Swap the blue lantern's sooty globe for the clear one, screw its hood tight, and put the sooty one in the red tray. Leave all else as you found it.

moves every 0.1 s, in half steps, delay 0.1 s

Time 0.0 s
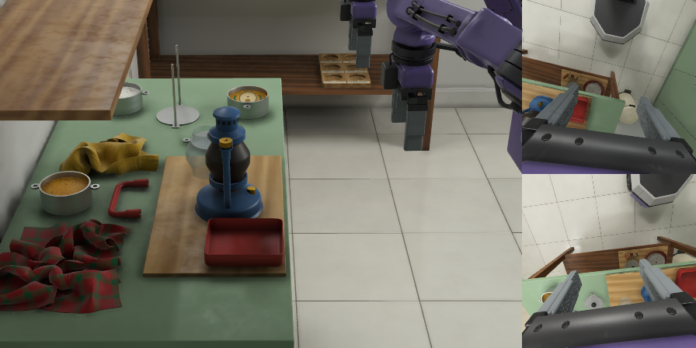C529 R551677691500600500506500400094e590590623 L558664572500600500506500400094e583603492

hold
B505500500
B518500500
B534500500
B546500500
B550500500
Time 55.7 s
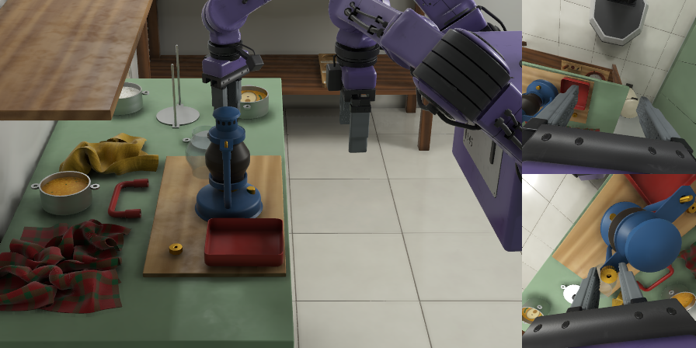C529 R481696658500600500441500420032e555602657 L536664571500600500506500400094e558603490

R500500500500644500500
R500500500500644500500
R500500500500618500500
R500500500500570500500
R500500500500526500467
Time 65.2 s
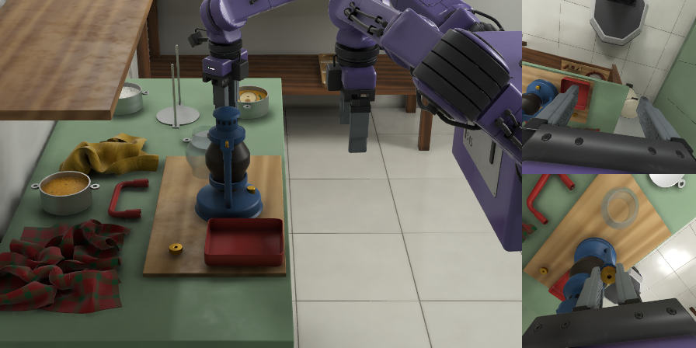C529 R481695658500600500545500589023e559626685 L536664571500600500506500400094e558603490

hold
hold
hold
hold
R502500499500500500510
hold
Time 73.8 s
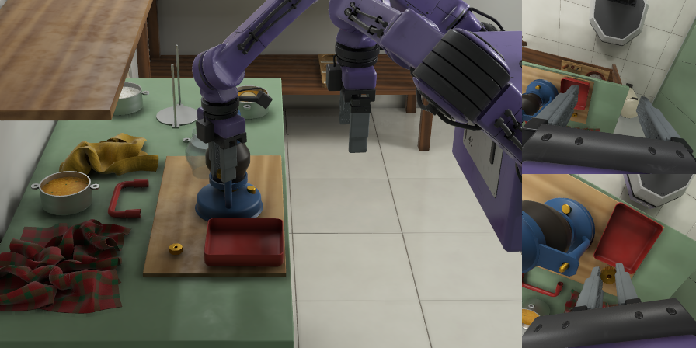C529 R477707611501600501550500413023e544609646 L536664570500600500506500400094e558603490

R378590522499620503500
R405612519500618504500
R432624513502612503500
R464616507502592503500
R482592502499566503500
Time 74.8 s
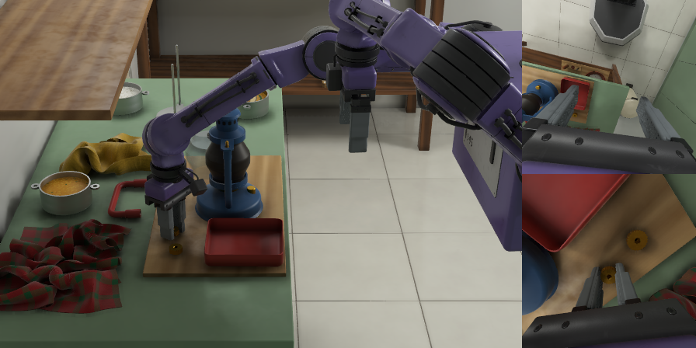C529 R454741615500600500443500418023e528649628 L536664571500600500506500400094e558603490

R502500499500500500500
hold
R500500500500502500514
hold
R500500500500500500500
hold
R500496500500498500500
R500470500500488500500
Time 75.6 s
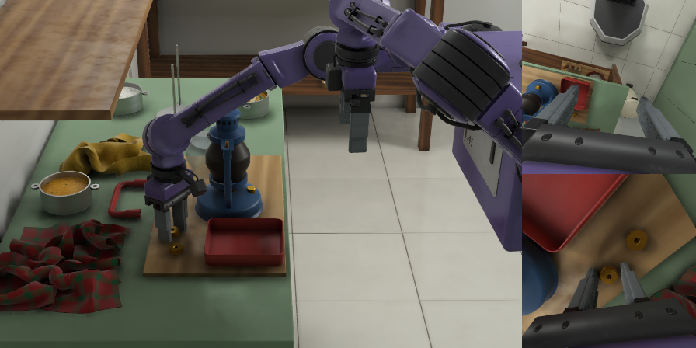C529 R454741615500600500443500418037e528649628 L536664570500600500506500400094e558603490

R503438501500472500500
R507396500500438500500
R516372499500406500510e518398536
R534368497500390500500e528388544
R553380497500386500514e538390554
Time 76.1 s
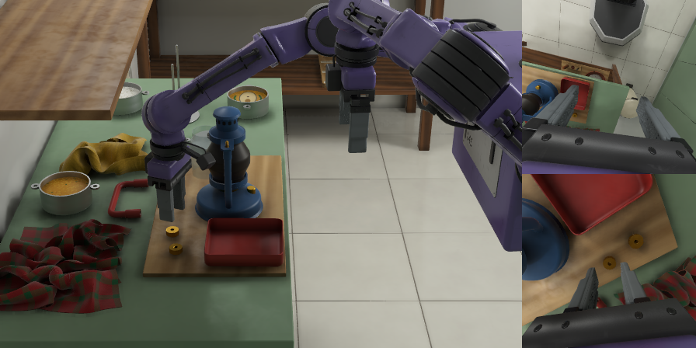C529 R455726615500600500472500404047e530636631 L536664570500600500506500400094e558603490

R578396507502384499500e553388568
R595406522502380499516
R600406547501376497500
R591406570501374497510
R568406594501372497500
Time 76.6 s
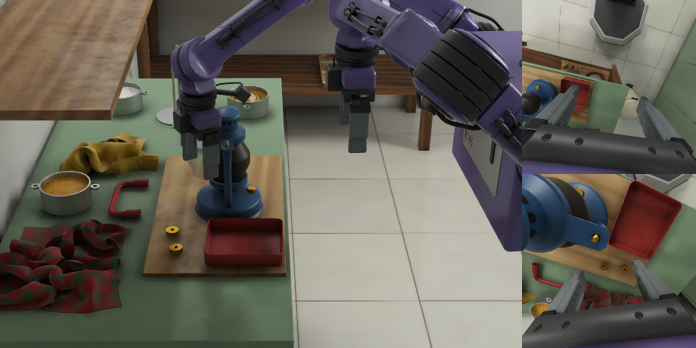C529 R469704617499600500551501414077e542612647 L536664570500600500506500400094e558603490

R547414605501374497500e568500620
R525430601501392497500
R509448584501416497500
R500470552502452499500
R499488524502478499500
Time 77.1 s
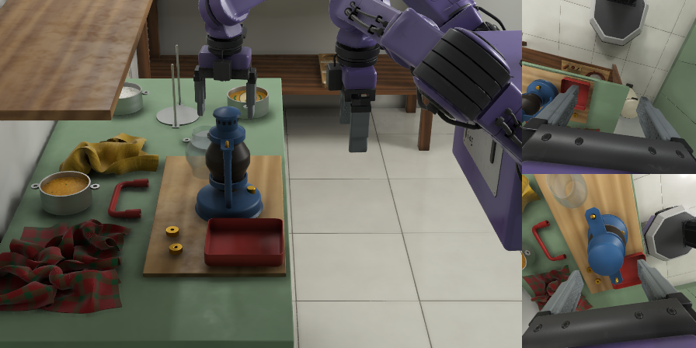C529 R481684638500600500600500494087e557610671 L536664571500600500506500400094e558603490

hold
hold
hold
R500526500
R500552500
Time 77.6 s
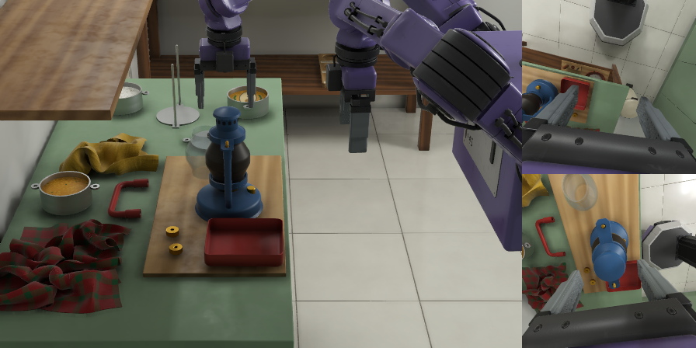C529 R481682641500600500600500504087e557611673 L536664570500600500506500400094e558603490

R502572499
R499572498
R500560500
R500544500
R502524499e497514507
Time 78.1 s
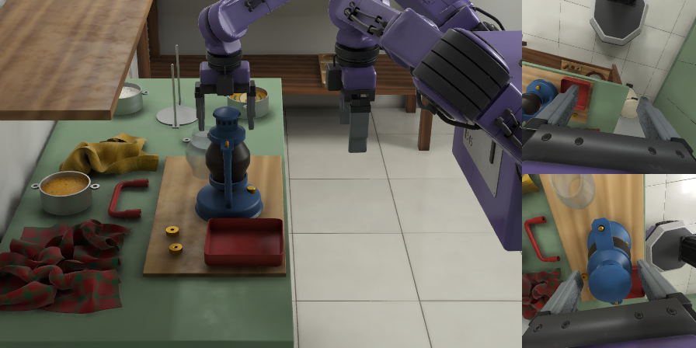C529 R481696641500600500600500503087e554615673 L536664571500600500506500400094e558603490

R502510499
hold
hold
hold
R500500500500500500460
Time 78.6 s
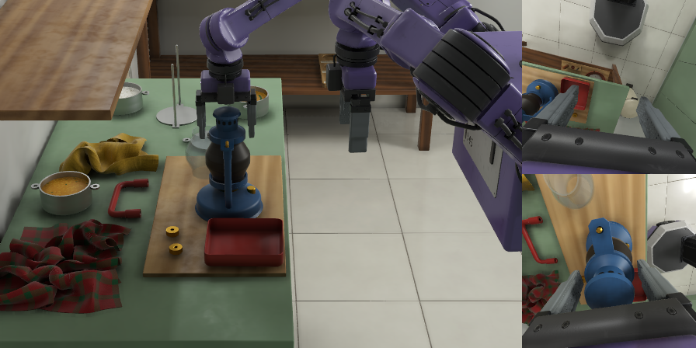C529 R481699641500600500600500503087e554617674 L536664571500600500506500400094e558603490

R500500500500500500460
R500500500500500500460
R500500500500502500490
R500492500500500500490
R500480500500500500490
R500466500
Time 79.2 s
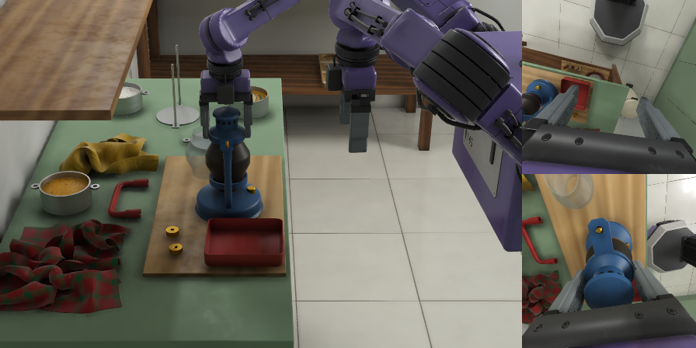C529 R481699641500600500600500503073e554616673 L536664571500600500506500400094e558603490

R502458499
R502462499
R499476498
hold
hold
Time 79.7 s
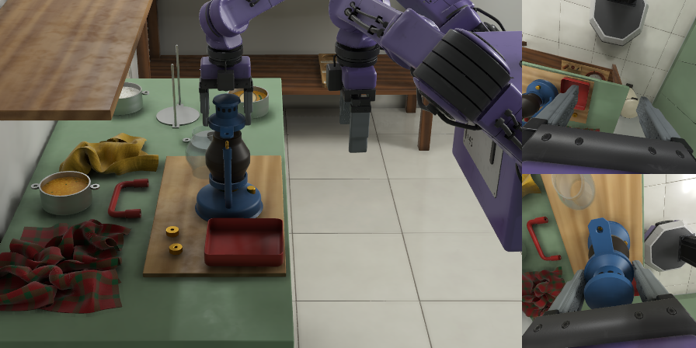C529 R481692641500600500600500503073e555614673 L536664570500600500506500400094e558603490

R500500500
hold
R506486506500516500500
R511466517500540500500
R524454541500574500500
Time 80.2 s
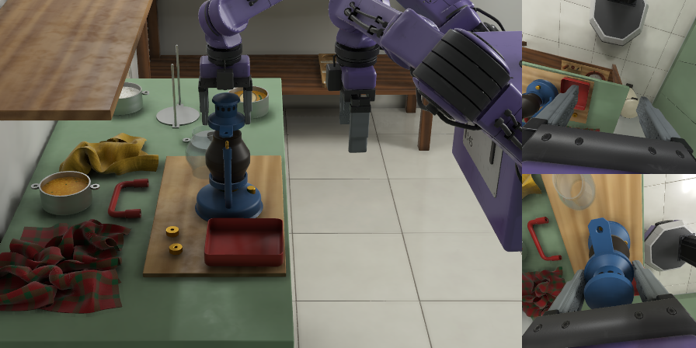C529 R481691642500600500600500501073e556613673 L536664571500600500506500400094e558603490

R541460574500602500500e561466525
R556480597500620500500e572470534
R561504608500628500500e571476533
R556536602499630498500e555480519
R548572585501632497500e529486505
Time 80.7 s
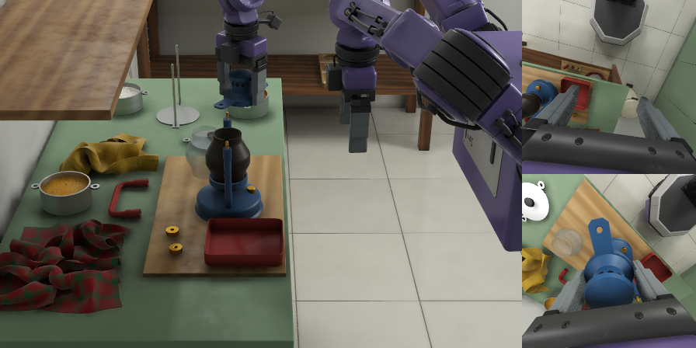C529 R490685657499600500573500432073e568607678 L536664571500600500506500400094e558603490

R538602566501634497500e500490488
R529618548502636499500e473494477
R519626533500636500500e452502467
R512628523500634500500e433512460
R510630515500632500500e424524456
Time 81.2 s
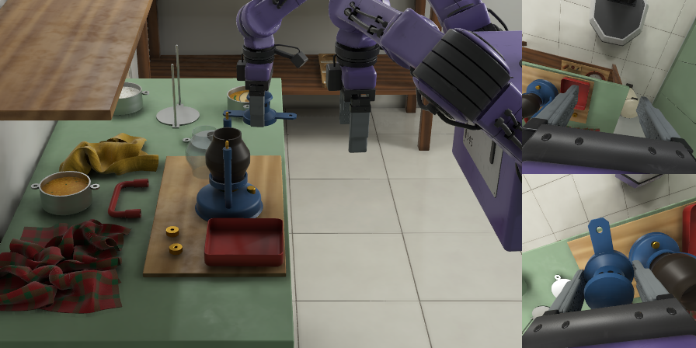C529 R498706672500600500478500402073e568605676 L536664570500600500506500400094e558603490

R507628510501630502500e418536455
R503618505501616502500e425544461
R502598503501596502500e436546468
R500574500500564500500
R500552500500534500500
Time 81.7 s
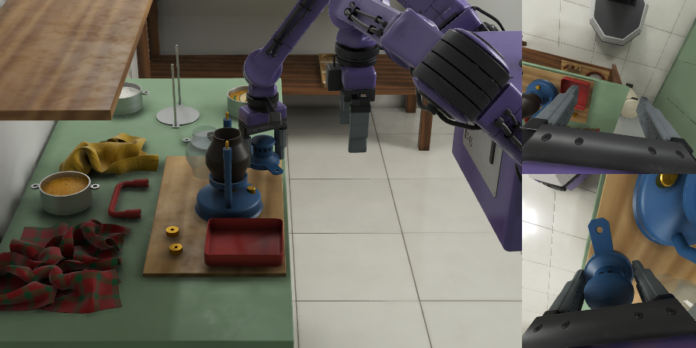C529 R500734674500600500408500460073e551613667 L536664571500600500506500400094e558603490

R501532497
hold
hold
hold
hold
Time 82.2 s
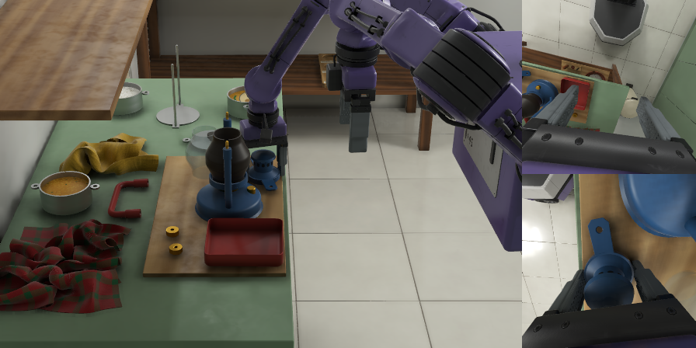C529 R500741674500600500403500475073e547617665 L536664570500600500506500400094e558603490

R500502500500500500512
hold
hold
hold
R500494500
R500472500
